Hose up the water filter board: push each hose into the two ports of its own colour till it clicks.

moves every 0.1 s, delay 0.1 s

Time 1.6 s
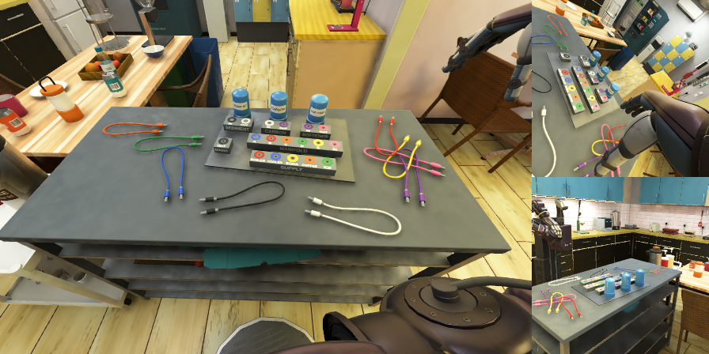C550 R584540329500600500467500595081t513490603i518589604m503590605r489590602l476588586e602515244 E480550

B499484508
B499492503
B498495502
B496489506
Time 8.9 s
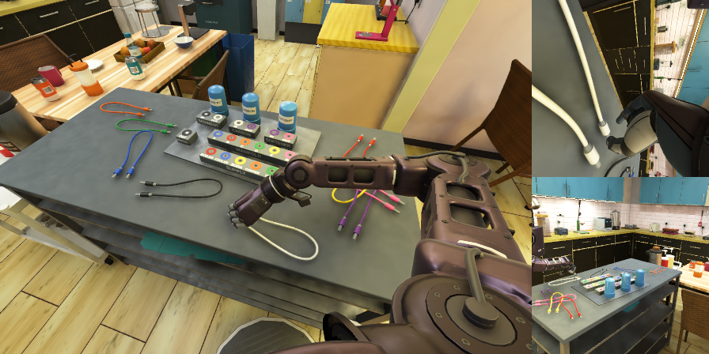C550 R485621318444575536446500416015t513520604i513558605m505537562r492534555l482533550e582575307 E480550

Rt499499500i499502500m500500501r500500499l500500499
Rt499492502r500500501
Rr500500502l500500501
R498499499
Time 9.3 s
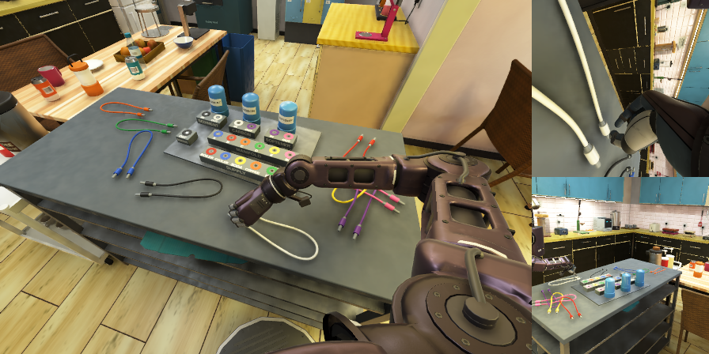C550 R485620318444575536446500416011t513523604i513556605m505536562r492534555l482533549e582575307 E480550

hold
hold
hold
hold
R499503499t500505499i500497499
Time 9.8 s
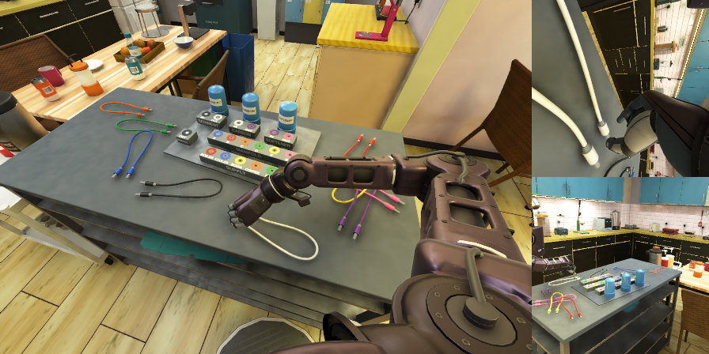C550 R484620318444575536446500416016t512519605i512559605m505536563r492534556l482533550e582575307 E480550

R498507499t501511498i501491498m500500498r500500498l501500499
R497511500500499501500t501505499i501496499m500500499r500500499l501500500
R498513500501499501500t501510497i501491498m500500498r500500498l500500499e498504500
R498511499t499494501i499504501m500500501r500500501l500500501
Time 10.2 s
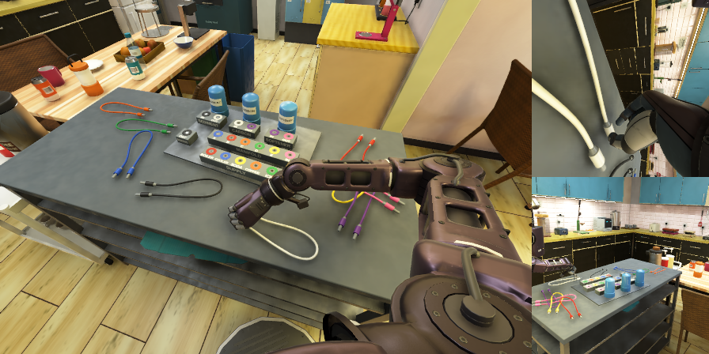C550 R484624318443574536446500416006t513527603i513553604m505536561r492534555l482533549e582576307 E480550

R499509499
R499507499i499506502
R499506499t500496501
R499507499
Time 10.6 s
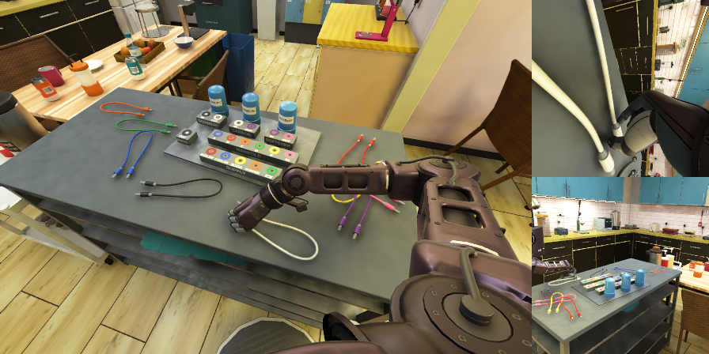C550 R483627318443574536446500416011t512522604i513555605m505536562r492534555l482533550e581578307 E480550

R499509500i500503501
Rt502499500i500504501
R500509500i500505501
hold
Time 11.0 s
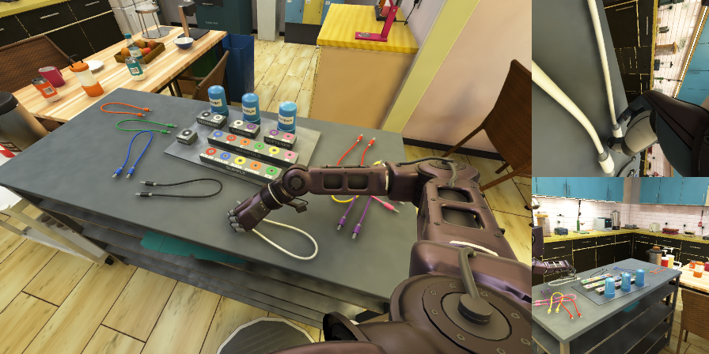C550 R483627319442573537446500416012t511521604i513555604m505536562r492534555l482533550e581578307 E480550

Rt503499501i500506502
hold
R500507500i500507502
R499505500
R499502499t504498500
R499501499t503505500i501498501
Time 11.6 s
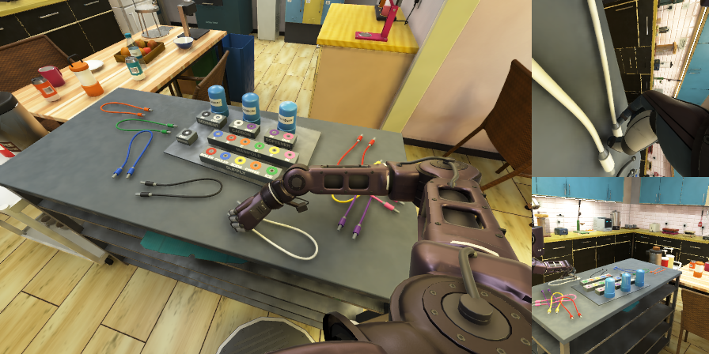C550 R484627318443574536446500416012t512522605i512557606m505536562r492534555l482533550e581578307 E480550

R499500499t502506500i501495500
Rt501506500i501493500
Rt500506500i501491499
Rt500505500i501492500
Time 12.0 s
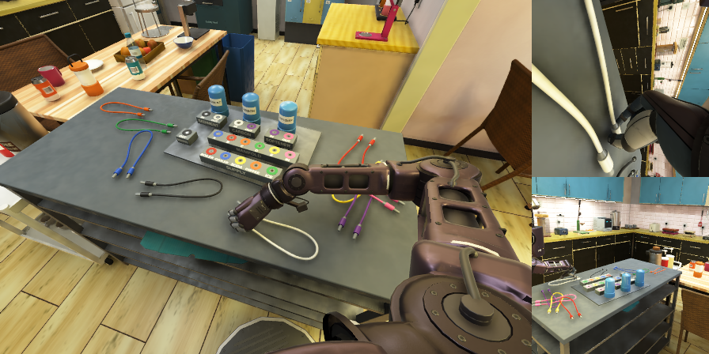C550 R484626318443574536446500416005t513527605i513553606m505536562r492534555l482533550e581577307 E480550

Rt500505500i501492500
Rt500505498i501492497
Rt501513495i502486494m500500498r500500498l500500498
Rt503520492i504480490m500500497
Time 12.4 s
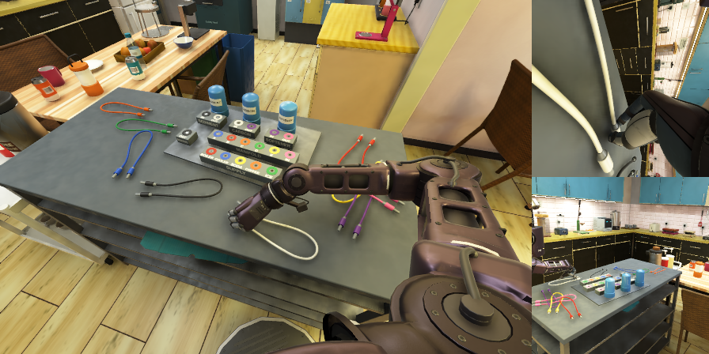C550 R484626318443574536446500416003t512528605i513551607m505536562r492534555l482533550e581577307 E480550

Rt503520492i504480491r500500497l501500498
Rt502520492i504479491m500500497l501501498
R500497500m500500497r500500498
R500493500r500500498l500500498
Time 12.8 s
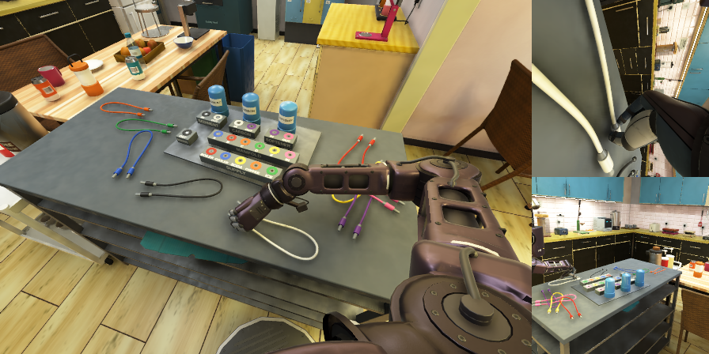C550 R484626318443574536446500416002t513529604i513550606m505537559r492534553l483533547e581577307 E480550

R499487499t502517494i503482493m500500497r500500498l500500498
R499484499t501511496i502488496r500500498
R499488499t501509497i502490497m500500498r500500498l500500498
Rm500500498r500500498
